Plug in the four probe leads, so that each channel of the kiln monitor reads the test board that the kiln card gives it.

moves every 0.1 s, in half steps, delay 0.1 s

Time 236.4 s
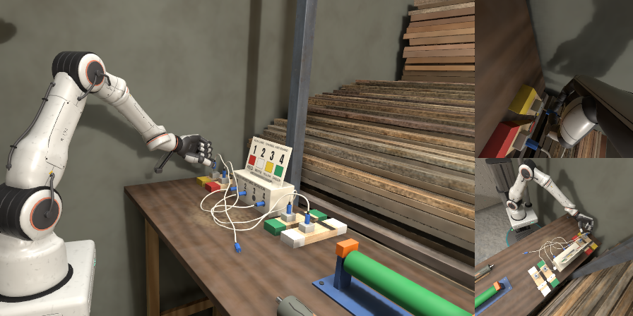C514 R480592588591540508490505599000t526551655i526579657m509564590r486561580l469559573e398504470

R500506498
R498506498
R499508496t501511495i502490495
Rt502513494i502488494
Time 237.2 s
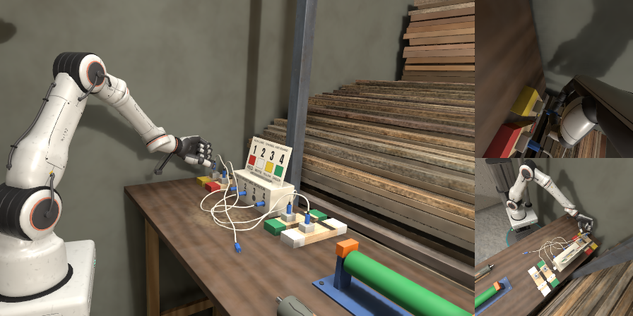C514 R480593588591540508490504599000t525552655i526579657m509564589r486561579l468559572e399504470

R500504498t504518490i504482489
R500500498t503516492i503484491
R501494496t503514493i503486492
R499488496t503513494i503487493
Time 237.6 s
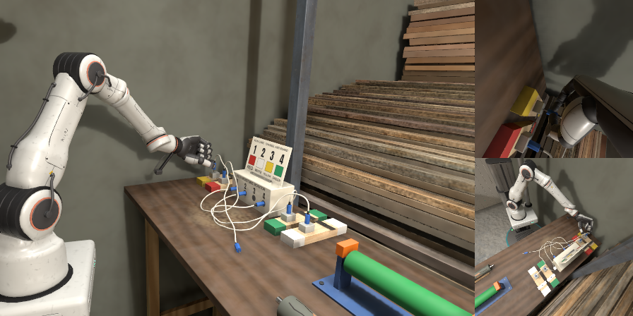C514 R480593589591540508490505599000t525552655i526579657m509564589r486561579l468559572e399504470

R498486498t502510495i502490495
R498490498t502506497i501494497r499501499
Rt501505497i500495497
Rt501505498
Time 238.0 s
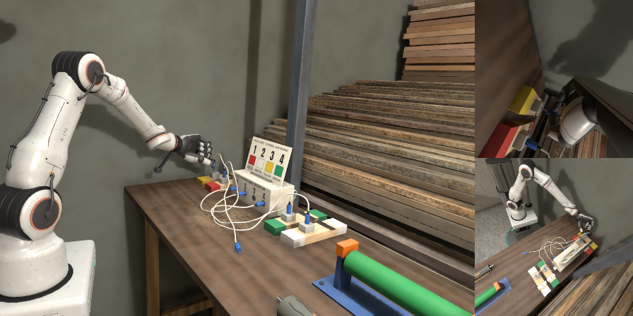C514 R480592588591540508490505599000t526552655i526579657m509564589r486561579l468559572e398503469

hold
Rt501505498i501496498
Rr500500501l501500501
Rm500500501
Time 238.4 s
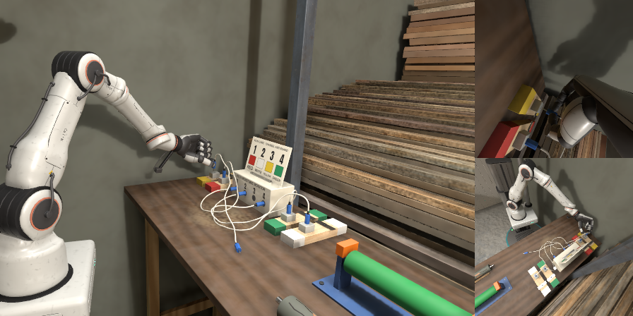C514 R480592588591540508490505599000t526551655i526579657m509564589r485562579l468559572e398503469

R498496500
hold
hold
hold
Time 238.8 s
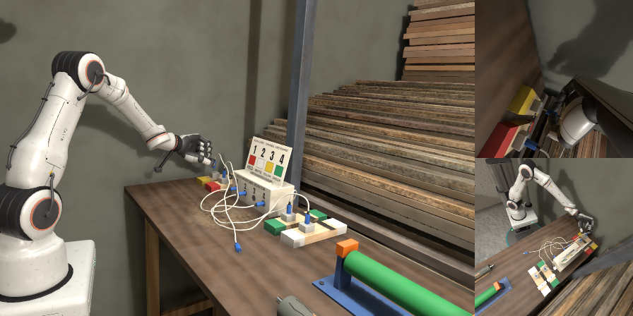C514 R480591589591540508490505599000t526551655i526579657m509564590r485561580l469560573e398503469

hold
R500498498t501507497i501494497m500500501r500499501l501499501
R504500499503500496500t501510495i501491495r500499500
R506502499505500493500m500501500l501500500
R504502499505500493500m500500499r500501499
R502500498505500495500t502511495i502490495
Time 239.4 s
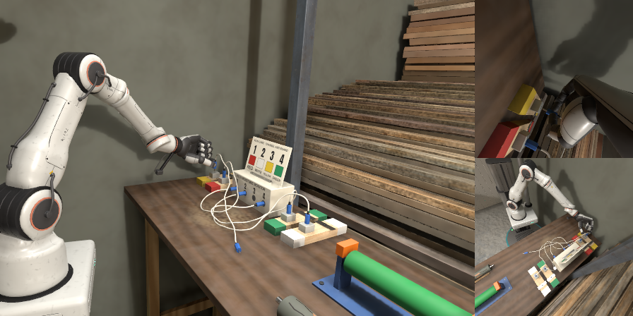C514 R481592589593537508490503599000t526551655i526579657m509564590r486560581l469559573e399504470

R500504498503500496500m500500499r500501499l500500499
R500506498t502510495i502491495
R500508498
R498506498
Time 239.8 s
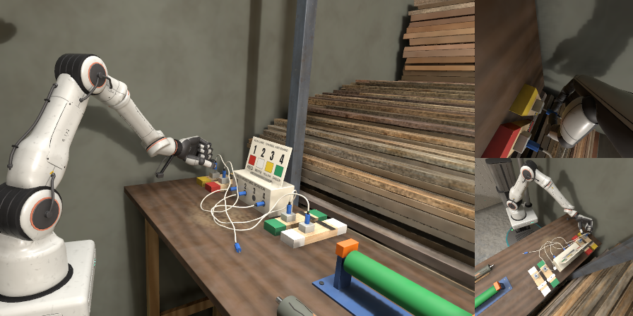C514 R481593589593535509490502599000t526551655i526579657m509564589r486561580l468559572e399505472

R498506498
Rt501512494i502489494
R500502498t501511495i501490495
Rt502513494i502488494
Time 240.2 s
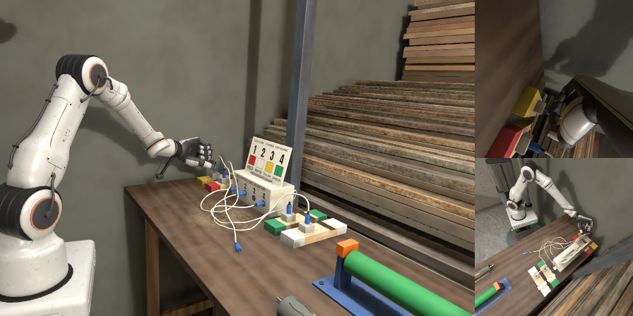C514 R481594589593535509490502599000t525552655i526579657m509564589r486561580l468559572e399505472

Rt502515493i503486493
Rt502517491i503484491
R501502496t503522488i504479487
R501502496t504524487i505478486
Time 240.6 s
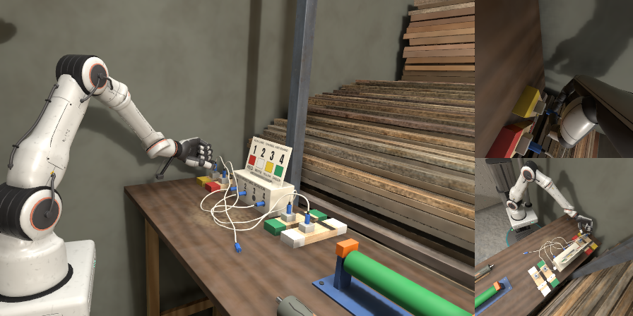C514 R481594589593535509490502599000t525552655i526579657m509564589r486561580l468559572e399505472

R501504496
R501508496
R500508498
R500506498
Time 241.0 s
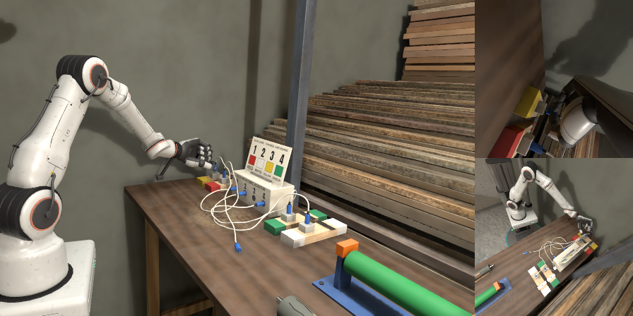C514 R481595589593535509490501599000t525552655i526579657m509564589r486561580l468559572e399505473

R501508496
R501510496
R501512496
R501514496
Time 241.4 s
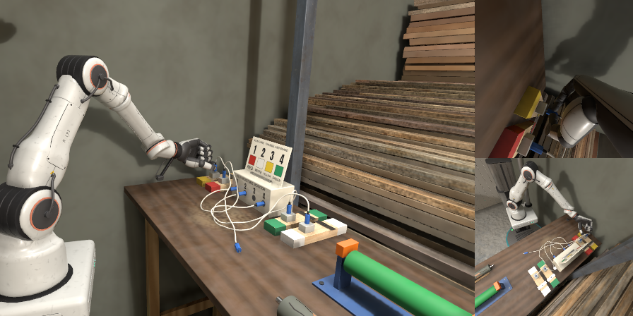C514 R481595589593535509490501599000t525552655i526579657m509564589r486561580l468559572e399506473

R501514496
R501518496
R501520496
R501520496
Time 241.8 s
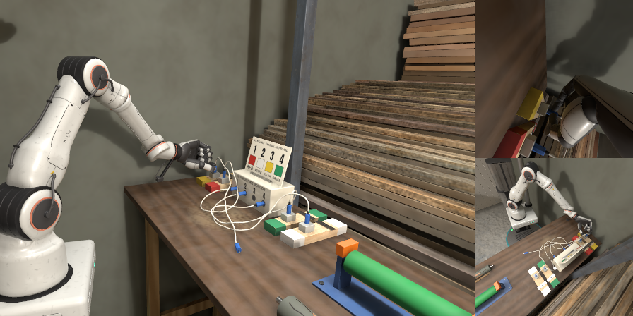C514 R481597589594534509490501599000t525552655i526579657m509564589r486561580l468559572e400506474

R503522496
Rt503523487i505477485
hold
R503520496
hold
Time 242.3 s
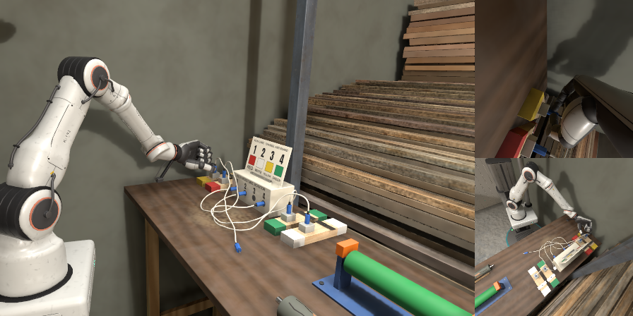C514 R481597589593534509490501599000t522553654i526579657m509564589r486561580l468559572e400506474

R503512496
R503502496
R503494496t503513494i503487493
Rt500501499i500498499
Rt499499500i499501500
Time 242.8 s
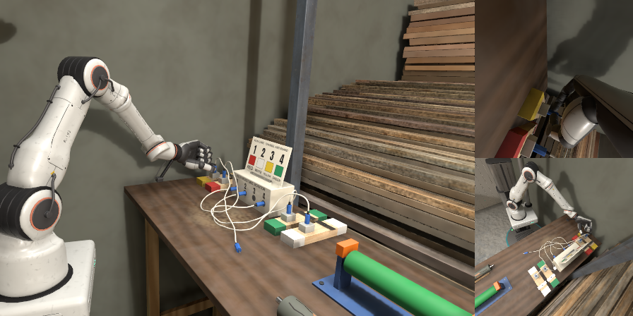C514 R481597589593535509490502599000t524552655i527579657m509564589r486561580l468559572e399506473

Rt499498500i499502500
Rt499498500i500502500
Rt500497500i500503500
Rt500493500i499507499m500499505r500499502l500499502
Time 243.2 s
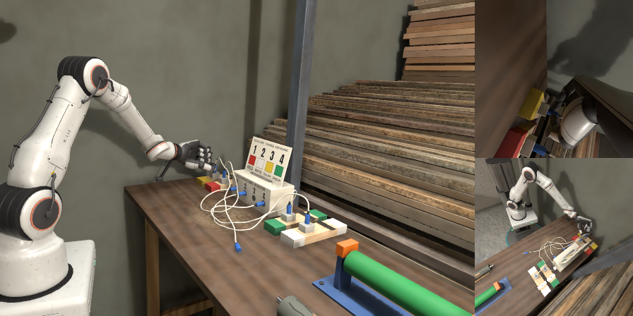C514 R481597589593535509490502599001t523551655i526581657m509564589r486561580l468559572e399506473

Rt501495500i499507499m500499508r500497508l501497508
Rt501498500m500499508r500498506l501499506
Rt501501500i500501500m500500509r500496506l501499504
R494494497t501499500i500501500m500499508r500497505l501498504
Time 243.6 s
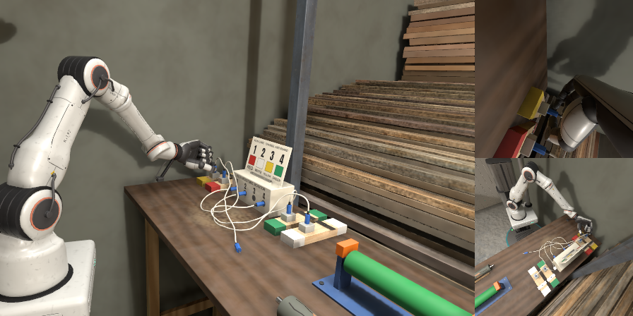C514 R481597589593535509490502599009t523545655i525589656m509563596r486559586l469557578e400506473

R488490496m500500503l501498504
R480484495t500496500i499503500m499500503r500500503l501498504
R472480496t500497500m499500503r500501502l501500503
R474480496m500500503r500501502
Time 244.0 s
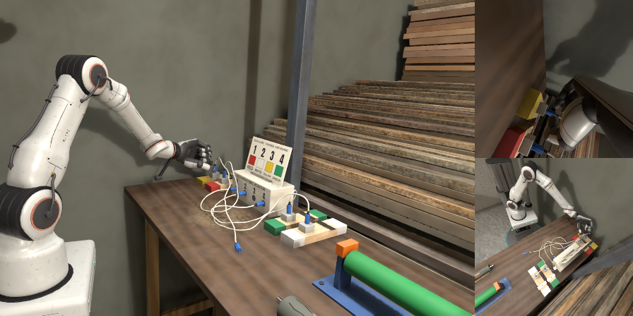C514 R478595589593535509490502599012t524543654i525591656m509562603r486556591l470555583e398504471

Rr500501502
hold
R500498498r500500501
hold
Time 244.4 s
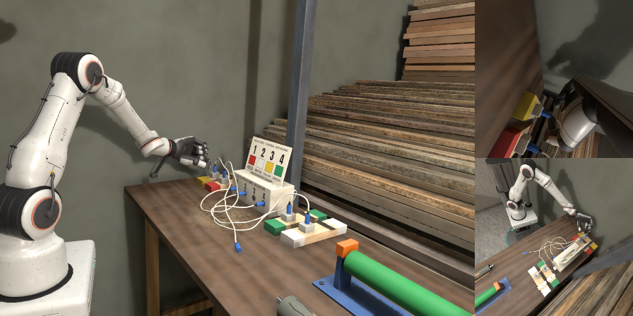C514 R476593588593535509490502599014t524542654i524592657m509562605r486557593l470555584e397504471

R497494495t500499500
R493488491504504501500
R490480484509510505500i500501500
R490472474515520508500
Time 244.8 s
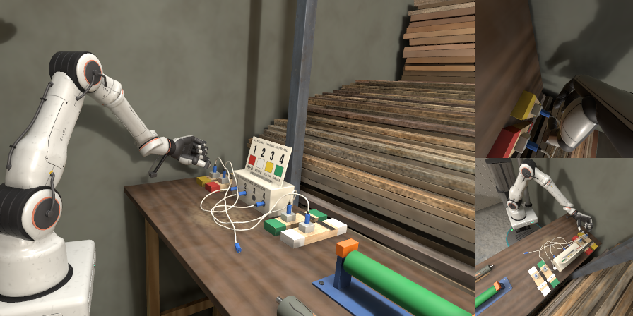C514 R475591587593536507493498600015t524541654i524592657m509562605r486557594l470555584e396503469

R491468464523530511500t500499500
R494472457528536514500
R497476453532540515500
R499480449533540513500
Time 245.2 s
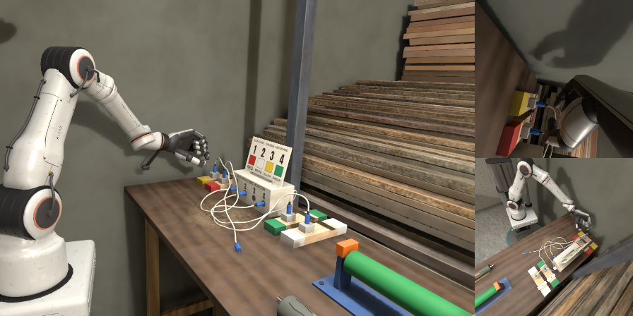C514 R473586579590544495515481597016t524540654i524593657m509562605r486557594l470555584e393501467

R502482446533540513500
R504484442533542513500
R506486442533542511500t500499500i500501500
R506488442533544509500
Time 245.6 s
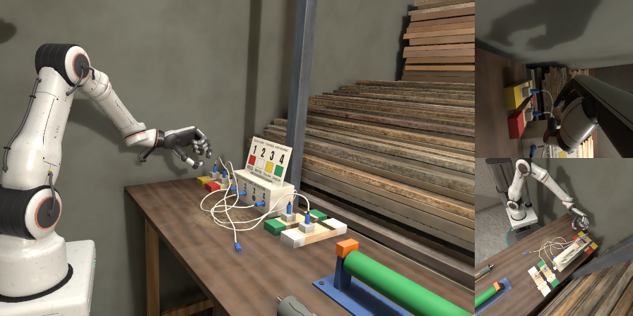C514 R473583565580557481548459578016t524540654i524593657m509562605r486557594l470555584e391499464

R509488441533544507500
R509490439533544507500
R511490437534544505500t500499500i500501500
R511492437532542503500
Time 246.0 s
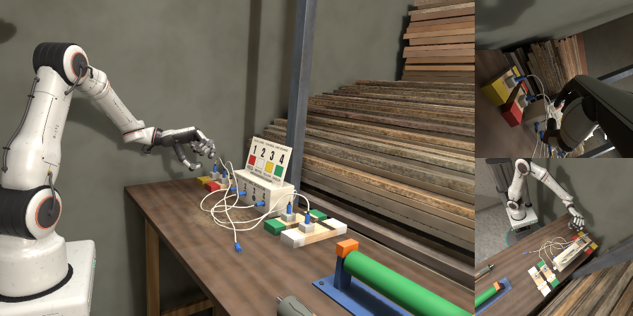C514 R475581552569567474570445546018t524539654i524594657m509562605r486557594l470555584e390499463

R513494437532542503500
R513496435532544503500
R515498436530544500500t500499500
R515498436531546498500
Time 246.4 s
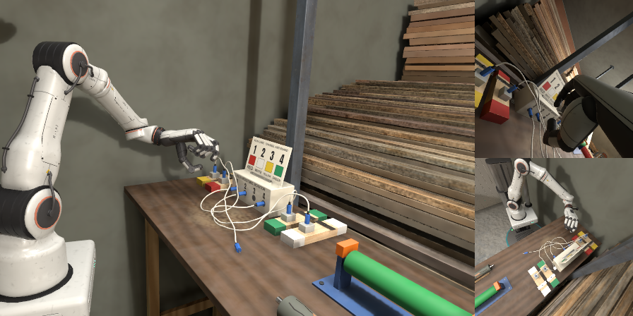C514 R477581539560575472579440508019t524539654i524595657m509562605r486557594l470555584e391499462

R517500436531546498500
R518502434531546498500
R518502434529546496500
R517502436529546494500
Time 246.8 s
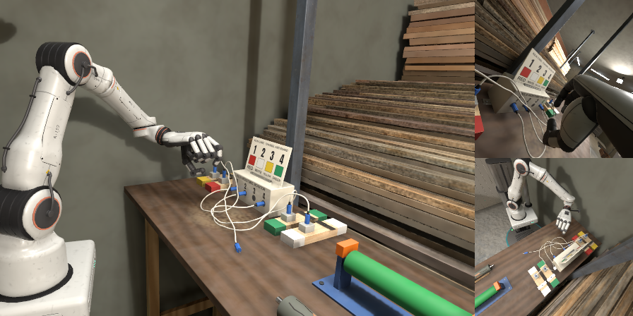C514 R480582525552581473574441468019t524538654i524595657m509562605r486557594l470555584e394499462

R519504436529548494500
R521506436527546494500
R521508436525546494500
R521508436525548494500
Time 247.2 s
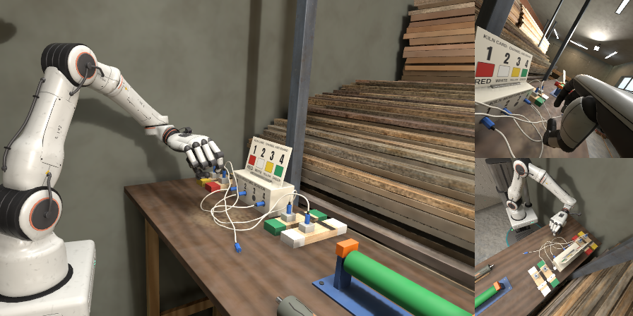C514 R483583513548584474557448437019t524538654i524595657m509562605r486557594l470555584e396499462

R521508436523548491500
R521510438522548491500
R523512439522548491500
R525514439522550491500
